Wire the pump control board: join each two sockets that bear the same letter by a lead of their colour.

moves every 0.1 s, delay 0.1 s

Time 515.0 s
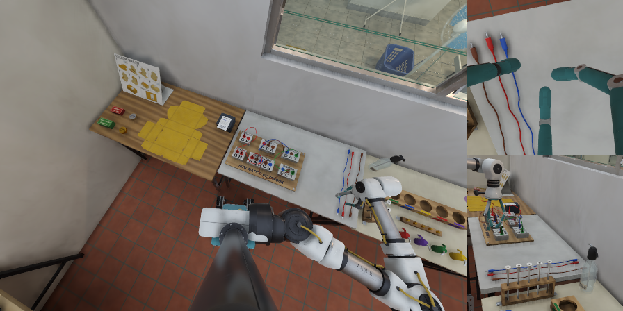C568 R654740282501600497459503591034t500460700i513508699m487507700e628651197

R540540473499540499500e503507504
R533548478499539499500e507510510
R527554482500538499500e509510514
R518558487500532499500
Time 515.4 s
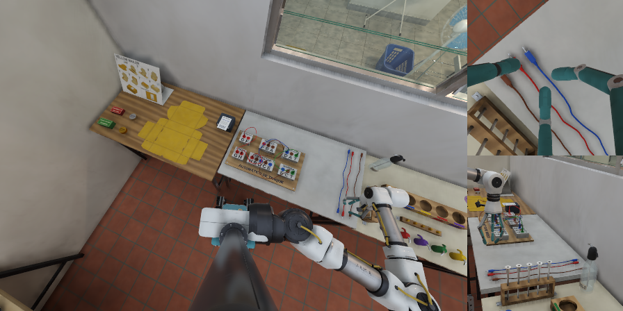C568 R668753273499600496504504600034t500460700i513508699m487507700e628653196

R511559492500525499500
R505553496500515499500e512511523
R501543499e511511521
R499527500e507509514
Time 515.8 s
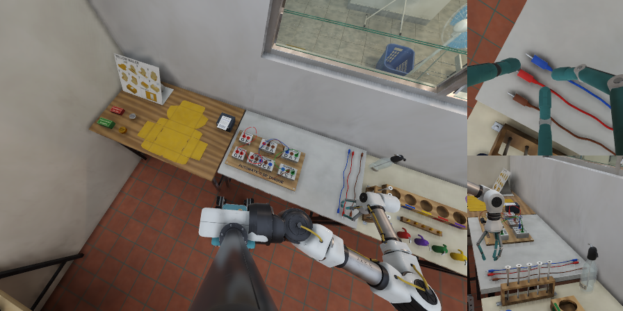C568 R673772269498600496535504594034t500460700i513508699m487507700e631655202

hold
hold
hold
hold
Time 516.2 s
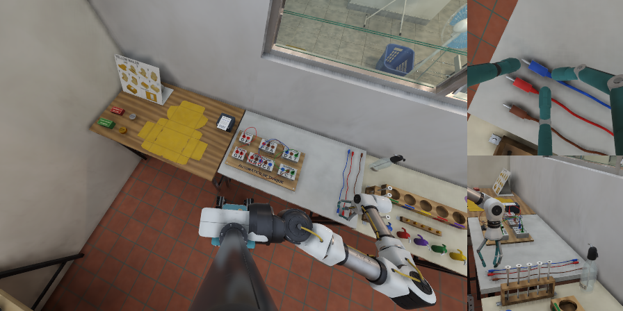C568 R673780269498600497537504593034t500460700i513508699m487507700e632657204

R499498500
hold
hold
R499498501
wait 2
R499504501500501500500
R500509502
R500514502
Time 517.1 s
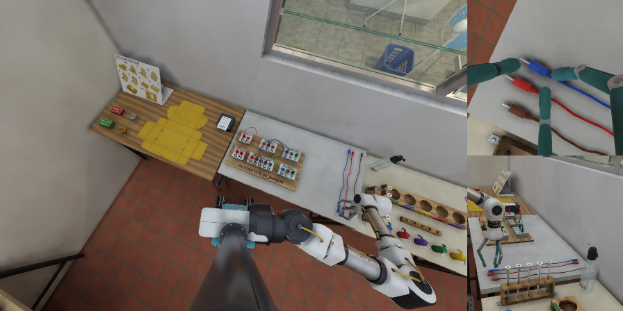C568 R673780270498600497537504593034t500460700i513508699m487507700e632657205

R500515502
R500513501
R499510501
R499505501
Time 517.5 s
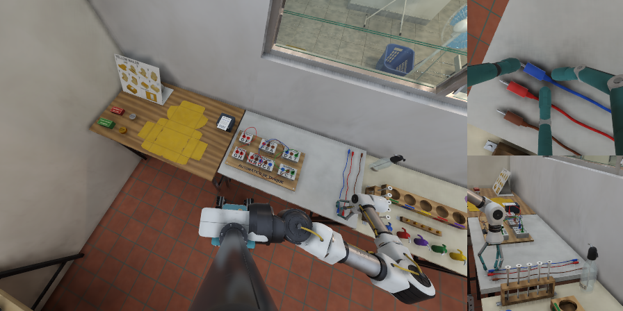C568 R673785270498600497538504593034t500460700i513508699m487507700e634658208

hold
hold
hold
hold
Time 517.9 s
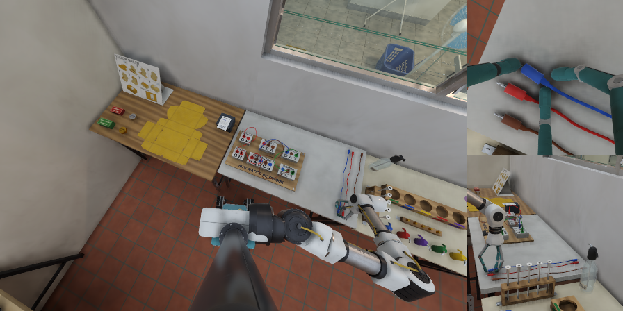C568 R674787270498600497538504593034t500460700i513508699m487507700e634658209

hold
Rt500499499
hold
hold
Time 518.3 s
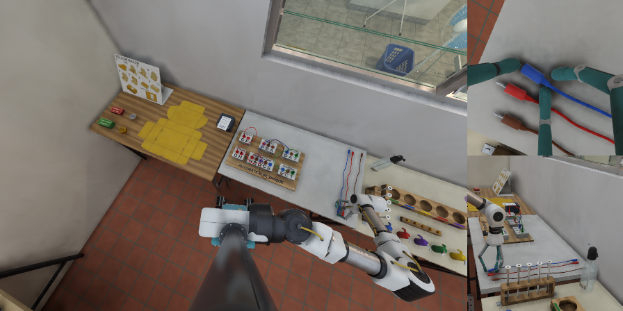C568 R674787270498600497538504593034t500459699i513508699m487507700e634658209

hold
Rt500501502i497498501m503498501
Rt500502502
Rm504498500
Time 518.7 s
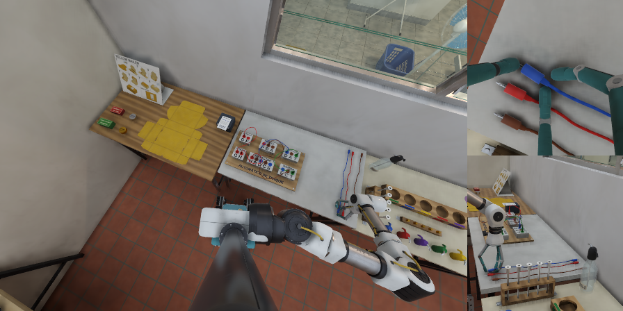C568 R674787270498600497538504593032t500459700i512507700m488507700e634658209

Rt500502500i495497500m505497499
Rt500501499i495497499
Rt500498498
hold
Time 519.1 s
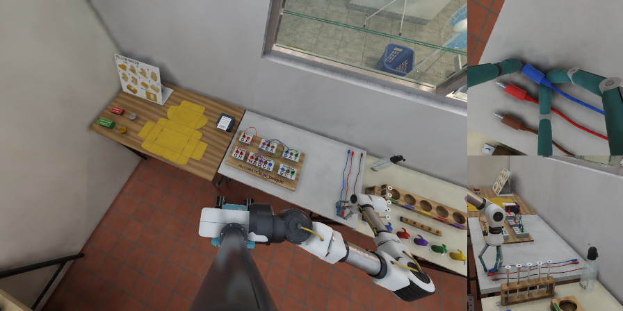C568 R674787270498600497538504593023t500461700i506504700m494504700e634658209

hold
Rt500500501
Rt500501501
hold
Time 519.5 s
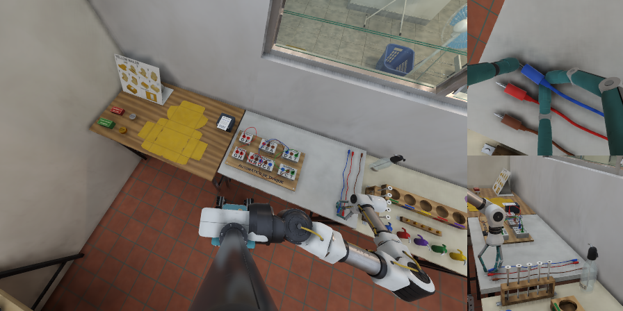C568 R674787270498600497538504593024t500459699i506504700m494503700e634658209

hold
R499498501492501503500
R500498503485501506500e519495550
R501497506479500508500e524492571
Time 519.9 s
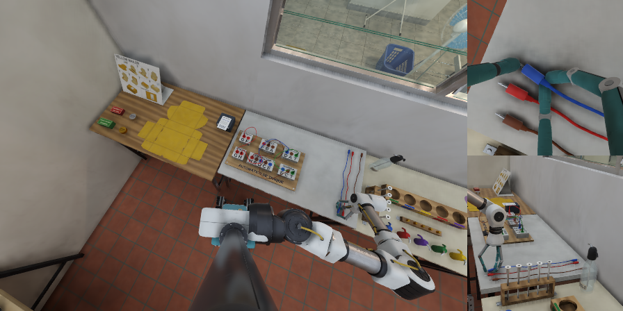C568 R674787270497600493538508592023t500460700i506504700m494503700e635658211

R501497507477500509500e522495581
R500498507477500509500e518502584
R499499506477500510500
R499499506477500510500
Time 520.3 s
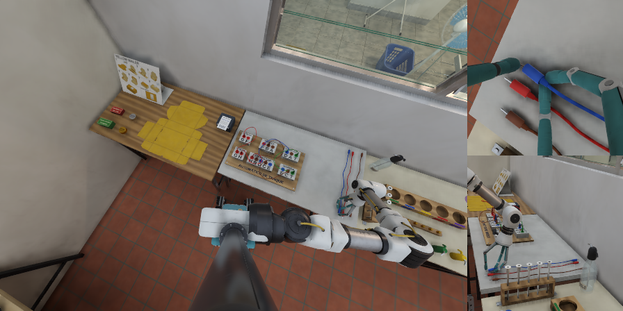C568 R674786270487594468536534587023t500460700i506503700m494503700e641656232

R499499506477500510500
R500499505477500509500
R499499505478500509500
R498499504484500506500
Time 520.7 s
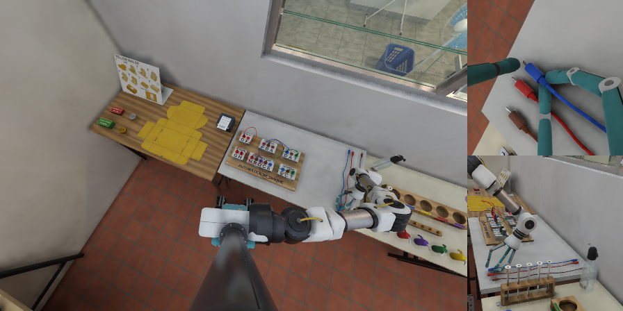C568 R674786270477581445531559574023t500460700i506503700m494503700e641661258

hold
hold
hold
hold
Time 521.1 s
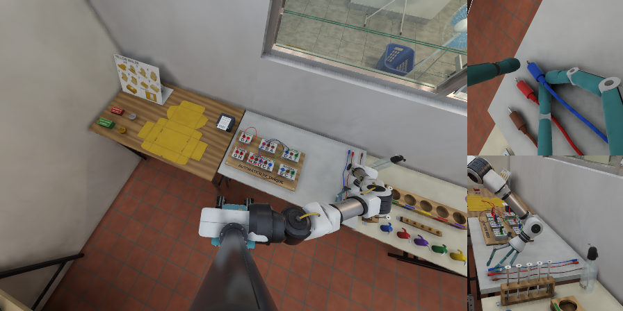C568 R674786270474573437528568568023t500460700i506503700m494503700e638669272

hold
Rt500503501
hold
Rt500503501
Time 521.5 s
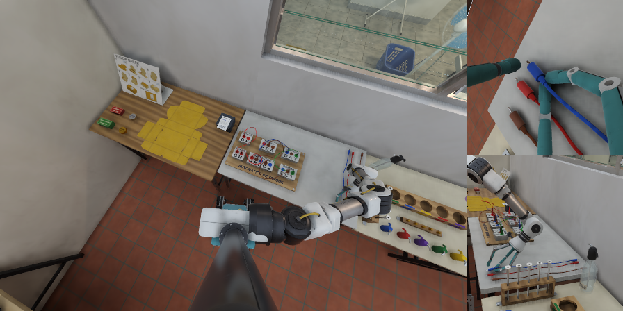C568 R674786270474573437528568568022t500461700i506503700m494503700e638669272

Rt500504501
Rt500505501
Rt500505500
Rt500506500
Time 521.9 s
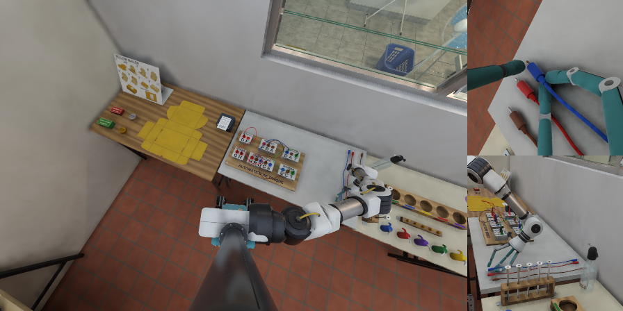C568 R674786270474573437528568568019t500467701i506503700m494503700e638669272

Rt500506500
Rt500506500
Rt500506499
Rt500506499
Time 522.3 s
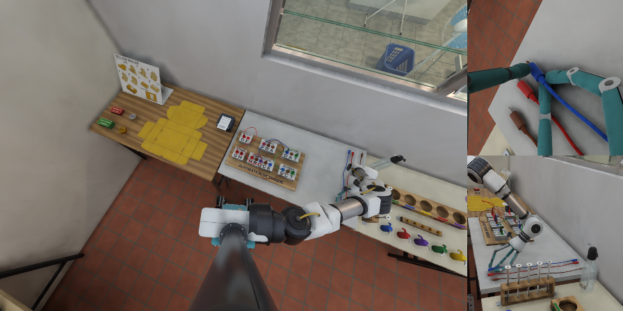C568 R674786270474573437528568568014t500475701i506503700m494503700e638669272

Rt500506500
Rt500505500
Rt500505500
Rt500506499m501500500
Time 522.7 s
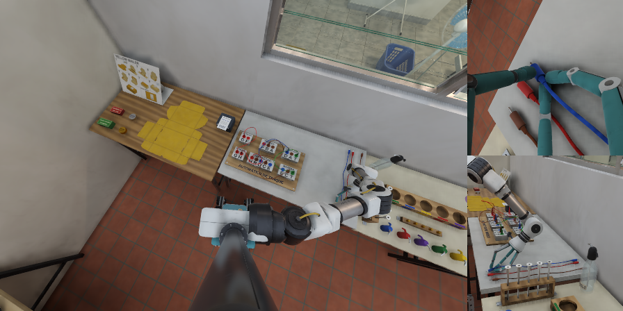C568 R674786270474573437528568568009t500481701i506504700m494504700e638669272

R497496498t500507499i499499500m502499500
R496495497t500508498
Rt500508497i498497499m503497498
Rt500508498i497495499m502495498
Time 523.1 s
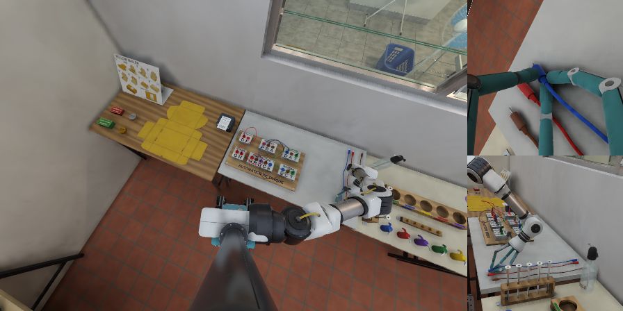C568 R673785270474573437528568568007t500486700i506505700m494505700e638668272

Rt500508498i496493498m502493498
Ri496492497m502492498
hold
hold
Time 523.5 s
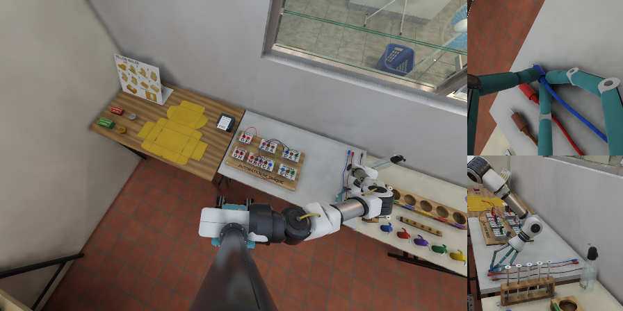C568 R673785270474573437528568568006t500486700i506504700m493504700e638668271

Rt500504499i500499500m502499500
R498493499t500507498m503499499
R498485498t500508498
R498472498i498497499m504496498
